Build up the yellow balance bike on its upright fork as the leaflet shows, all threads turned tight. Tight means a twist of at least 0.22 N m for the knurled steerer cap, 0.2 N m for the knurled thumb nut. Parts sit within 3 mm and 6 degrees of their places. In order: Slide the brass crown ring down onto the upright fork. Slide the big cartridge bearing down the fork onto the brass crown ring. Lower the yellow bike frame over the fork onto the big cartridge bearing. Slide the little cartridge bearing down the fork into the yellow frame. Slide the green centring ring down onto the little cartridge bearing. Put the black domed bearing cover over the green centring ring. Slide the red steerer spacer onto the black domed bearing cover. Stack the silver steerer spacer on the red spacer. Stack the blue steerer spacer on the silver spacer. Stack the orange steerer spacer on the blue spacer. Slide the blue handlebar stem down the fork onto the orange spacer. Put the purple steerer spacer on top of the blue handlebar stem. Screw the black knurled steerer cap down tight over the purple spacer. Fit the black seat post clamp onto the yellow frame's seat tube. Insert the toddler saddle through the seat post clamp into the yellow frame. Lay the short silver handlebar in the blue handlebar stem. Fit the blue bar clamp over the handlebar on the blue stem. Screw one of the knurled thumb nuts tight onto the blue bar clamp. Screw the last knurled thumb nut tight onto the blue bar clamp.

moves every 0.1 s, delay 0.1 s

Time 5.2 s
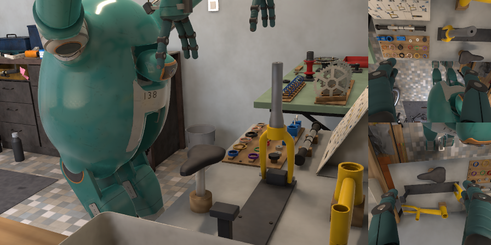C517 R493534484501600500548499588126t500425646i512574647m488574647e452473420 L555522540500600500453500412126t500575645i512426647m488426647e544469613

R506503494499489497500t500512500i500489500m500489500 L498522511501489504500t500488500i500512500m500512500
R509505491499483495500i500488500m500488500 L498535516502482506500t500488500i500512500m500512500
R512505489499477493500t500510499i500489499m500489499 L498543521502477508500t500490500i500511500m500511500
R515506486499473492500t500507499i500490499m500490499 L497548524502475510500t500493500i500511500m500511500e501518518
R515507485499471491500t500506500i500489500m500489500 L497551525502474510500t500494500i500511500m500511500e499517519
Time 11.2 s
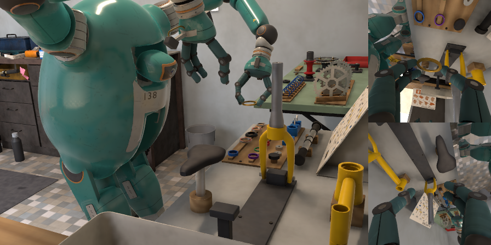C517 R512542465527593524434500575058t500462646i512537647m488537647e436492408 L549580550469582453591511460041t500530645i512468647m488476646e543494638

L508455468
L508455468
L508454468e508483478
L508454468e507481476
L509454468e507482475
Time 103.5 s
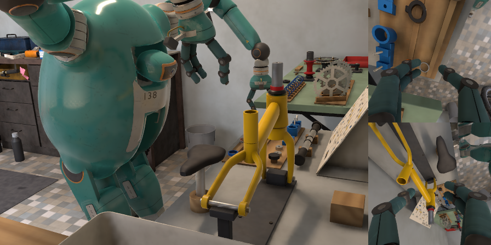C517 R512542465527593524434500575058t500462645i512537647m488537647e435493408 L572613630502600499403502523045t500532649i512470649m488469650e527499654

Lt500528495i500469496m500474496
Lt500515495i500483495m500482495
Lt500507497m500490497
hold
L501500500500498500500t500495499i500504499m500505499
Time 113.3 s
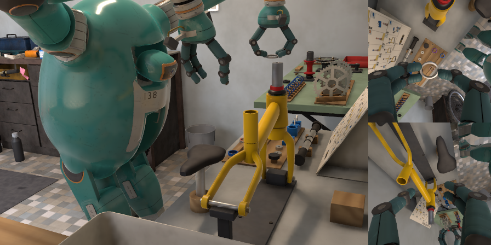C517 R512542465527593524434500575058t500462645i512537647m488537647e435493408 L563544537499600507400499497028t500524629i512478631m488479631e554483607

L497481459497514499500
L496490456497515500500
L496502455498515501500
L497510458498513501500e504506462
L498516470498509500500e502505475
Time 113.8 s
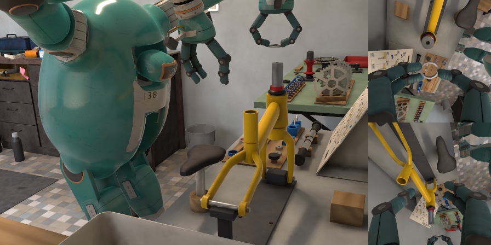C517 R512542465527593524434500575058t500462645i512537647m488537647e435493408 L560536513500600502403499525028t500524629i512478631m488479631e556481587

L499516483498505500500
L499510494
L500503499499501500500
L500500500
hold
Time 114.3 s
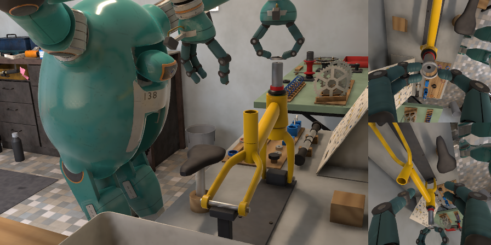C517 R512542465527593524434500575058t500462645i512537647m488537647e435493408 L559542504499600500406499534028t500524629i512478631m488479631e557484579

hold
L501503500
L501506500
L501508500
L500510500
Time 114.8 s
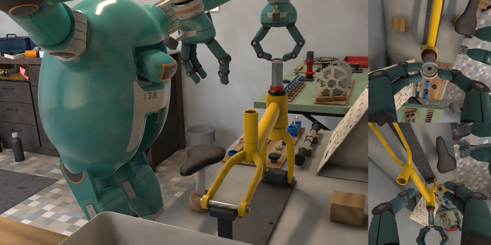C517 R512542465527593524434500575058t500462645i512537647m488537647e435493408 L559544504499600500406499534028t500524629i512478631m488479631e557484579

L500516500
L500522500
L500525500
L500525500
L500521500
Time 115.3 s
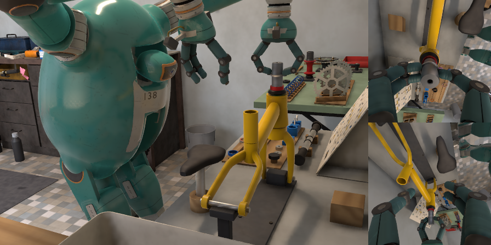C517 R512542465527593524434500575058t500462645i512537647m488537647e435493408 L559555504499600500406499534028t500524629i512478631m488479631e559489579

L500515500
L500507500
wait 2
Lt500498499i500503499m500502499
Lt500500499i500501500m500501500
Lt500502500i500498500m500498500
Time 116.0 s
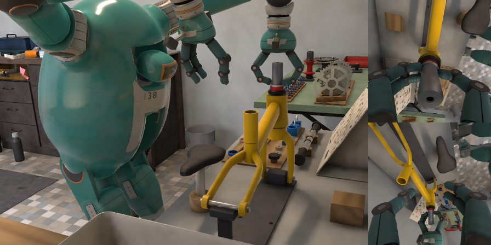C517 R512542465527593524434500575058t500462645i512537647m488537647e435493408 L559560504499600500406500534028t500524629i512478631m488479631e560492579

Lt500503500i500497500m500497500
Lt500504500i500495500m500495500
Lt500506500i500493500m500493500
Lm500494500
hold
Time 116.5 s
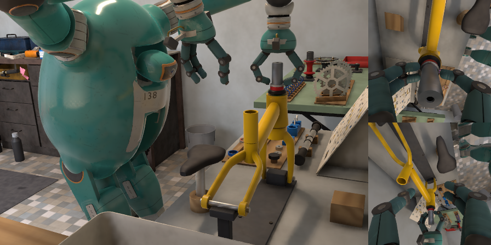C517 R512542465527593524434500575058t500462645i512537647m488537647e435493408 L559560504499600500406499534037t500528629i512474631m488475631e560492579

hold
hold
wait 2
L500497502
L502490506
L504487513
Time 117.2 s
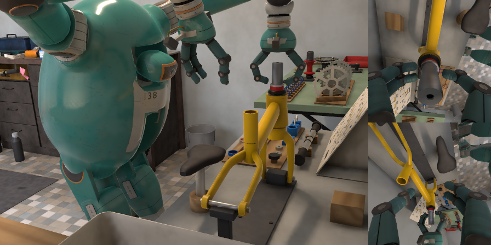C517 R512542465527593524434500575058t500462645i512537647m488537647e435493408 L559559505499600500406499534044t500531629i512470631m488471631e560492579

L507491522e498493522
L508495525
L506497521
L504499513
hold
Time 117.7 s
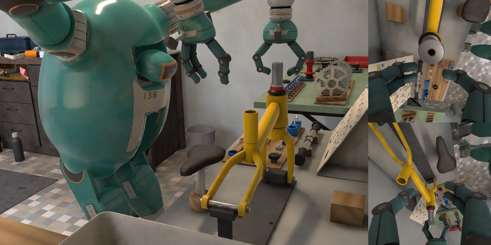C517 R512542465527593524434500575058t500462645i512537647m488537647e435493408 L563555516499600500406500534044t500531629i512470631m488471631e559489589

hold
L500500500
hold
Lt500501503i500498502m500498502
Lt500510511i500489510m500489510
Lt500526517i500473516m500473516
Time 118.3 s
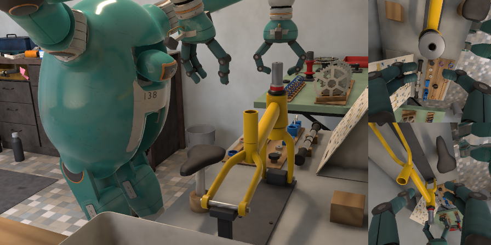C517 R512542465527593524434500575058t500462645i512537647m488537647e435493408 L563555516499600500406499534044t500531630i512470631m488470631e559489591

Lt500533514i500467514m500467514
Lt500529507i500472507m500471507
Lt500520500
Lt500511498i500490499m500490499
hold
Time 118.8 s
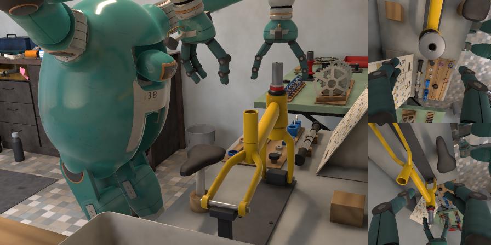C517 R512542465527593524434500575058t500462645i512537647m488537647e435493408 L563555516499600500406499534124t500571647i512431648m488430648e559489591

hold
L494508508t500492500i500508500m500508500
L488517518t500488500i500512500m500511500
L482525527t500488500m500511500
L477531534500501499500t500491499i500509499m500510499
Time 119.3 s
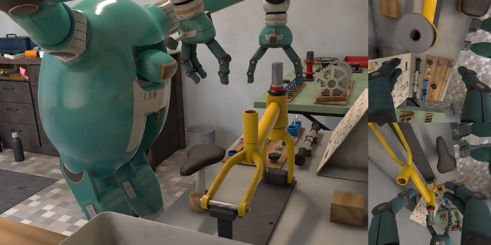C517 R512542465527593524434500575058t500462645i512537647m488537647e435493408 L560560521500600500406500534112t500565646i512436647m488436647e560491594

L475535536t500494499i500510499m500510499e496508531
L475538536500501500500t500495500i500511500m500511500e495509529
L475540535500501500500t500494500i500511500m500512500
L476542534t500493500i500512500m500512500
L477545532500501500500t500492500i500512500m500512500
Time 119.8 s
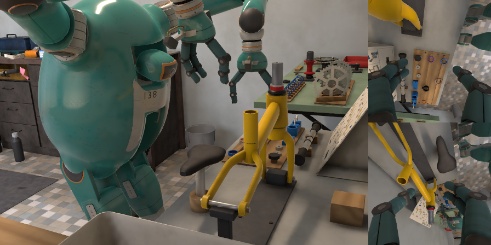C517 R512542465527593524434500575058t500462645i512537647m488537647e435492408 L547580541501600500407501536087t500555646i512451647m488452647e558496610

L479545530t500492500i500512500m500512500
L480545529t500492500i500512500m500512500
L481545528500501500500t500492500i500512500m500511500e498523513
L482545525t500491500i500505500m500505500e499524509
L486543520t500490500i500505500m500505500e499526506
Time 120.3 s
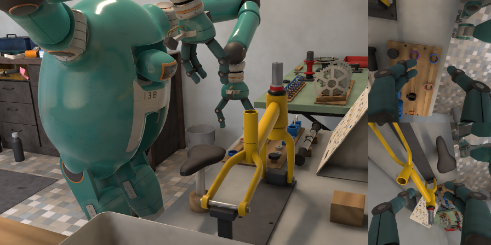C517 R512542465527593524434500575058t500462645i512537647m488537647e435493408 L536606558501600500407501538058t500543646i512468647m488469647e557509620

L492536512t500488500e500523502
L497526505t500499500e502518498
L499515501t500496499i500506499m500505499e502510498
Lt500499500i500501500m500501500
Lt500495499i500502499m500502499
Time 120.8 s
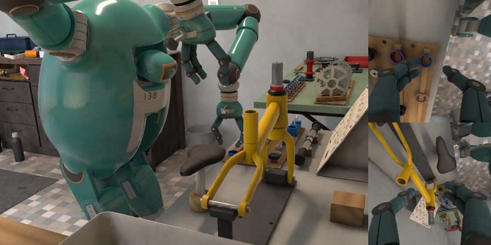C517 R512542465527593524434500575058t500462645i512537647m488537647e435493407 L534620563501600500407501538044t500534645i512473646m488473646e558520620

Lt500498500i500498500m500498500
Li500501500m500500499
Lt500496500i500503500m500502500
Lt500499500i500500501m500500501
Lt500499501i500498501m500498501
Li500497500
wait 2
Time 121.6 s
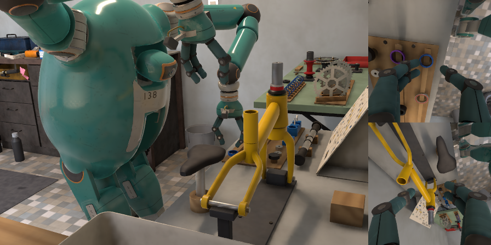C517 R512542465527593524434500575058t500462645i512537647m488537647e435493408 L534620563501600500407501538040t500530646i512472647m488472647e557520620

hold
hold
L502506498
L505513496
L504515496
L502514498
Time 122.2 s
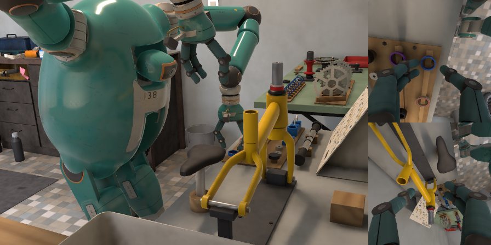C517 R512542465527593524434500575058t500462645i512537647m488537647e435493408 L535624562501600500407501538041t500530646i512472646m488472647e558522619

L501513499
L500511500
L500506500
L500502500
hold
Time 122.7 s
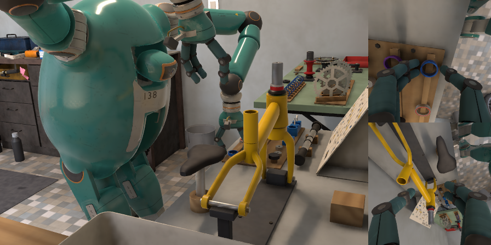C517 R512542465527593524434500575058t500462645i512537647m488537647e435493408 L535629561501600500407501538041t500530646i512472646m488472647e558526617

Lt500495500i500504500m500505500
Lt500494500i500505500
Lt500494499m500505500
Lt500494499i500505500m500505500
Lt500499500i500505500m500501500
Li500501500
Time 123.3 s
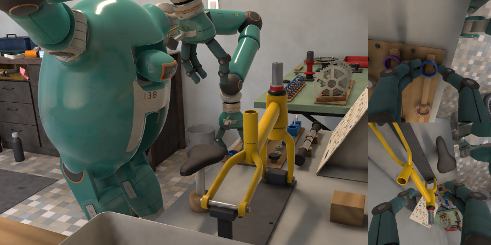C517 R512542465527593524434500575058t500462645i512537647m488537647e435493408 L535629561501600500407501538031t500524646i512476647m488476647e558526617

Lt500492498i500504499m500506498
Lt500484494i500509497m500512496
Lt500479492i500514495m500516495
Lm500516495
Li500515495m500517495
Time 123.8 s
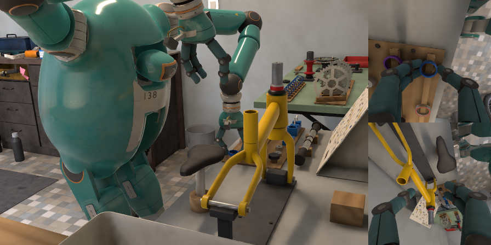C517 R512542465527593524434500575058t500462645i512537647m488537647e435493408 L535629562501600500407501538028t500522645i512478646m488477647e558526617

hold
Lm500516495
L500498500
L500489500
L501478499
L502467496
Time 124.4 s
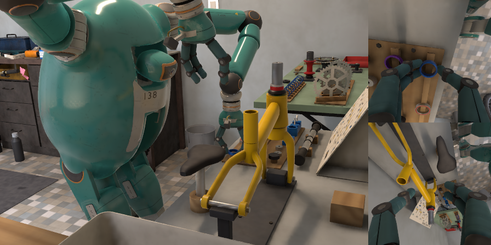C517 R512542465527593524434500575058t500462645i512537647m488537647e435493408 L535627562501600500407501538027t500522645i512478646m488477647e558525617

L504460492e500471502
L507456486e501469497
L509452480e501469494
L510451478e501470492
L510452479500501500500
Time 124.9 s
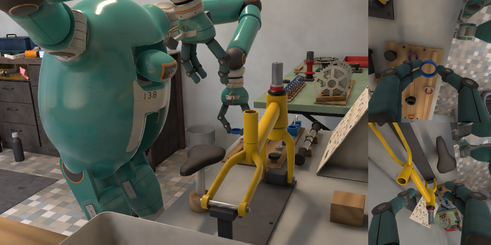C517 R512542465527593524434500575058t500462645i512537647m488537647e435493408 L538605555501600499407502538027t500522645i512478646m488477647e558510618

L511451479
L511451478
L510452478
L510452478e498476488
L510452479e497476487
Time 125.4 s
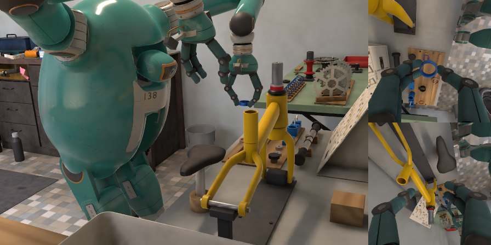C517 R512542465527593524434500575058t500462645i512537647m488537647e435493408 L543578543501600499408502538027t500522645i512478646m488478647e557496613

L510451478e498480486
L510451478e498481484
L511452479e497480483
L511452479
L511453477
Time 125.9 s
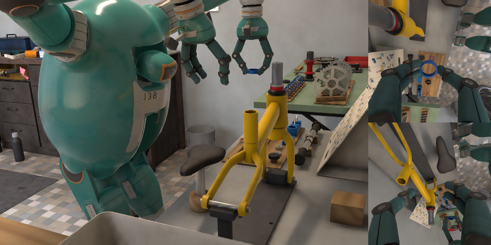C517 R512542465527593524434500575058t500462645i512537647m488537647e435493407 L548551531501600499408501538027t500522645i512478646m488478647e555484605

L514462470
L517474463
L519492459
L519507460
L514516471e503507471
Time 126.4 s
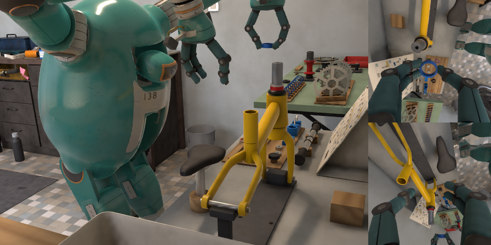C517 R512542465527593524434500575058t500462645i512537647m488537647e435493407 L556533513501600499408501538027t500522645i512478646m488477647e555479588

L507516485e501504485
L503510495
hold
hold
hold
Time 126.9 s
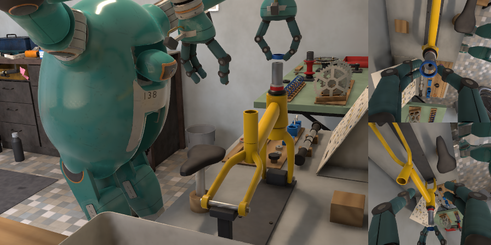C517 R512542465527593524434500575058t500462645i512537647m488537647e435493408 L559539504501600499408501538027t500522645i512478646m488478647e556482580

L498503500
L497506500
L498509500
L499510500
L500514500
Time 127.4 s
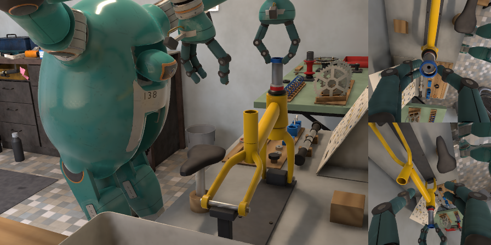C517 R512542465527593524434500575058t500462645i512537647m488537647e435493408 L558542504501600499408502538027t500522645i512478646m488478647e556483580

L500519500
L500523500
L500524500
L500520500
L500514500
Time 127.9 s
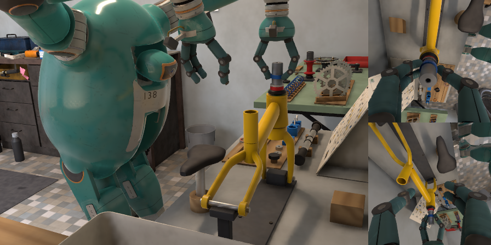C517 R512542465527593524434500575058t500462645i512537647m488537647e435493408 L559552504501600499408501538027t500522645i512478646m488478647e558488579

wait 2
L500500500
hold
Lt500486495i500511496m500512496
Lt500495499i500504499m500504499
Lt500501500i500499500m500499500
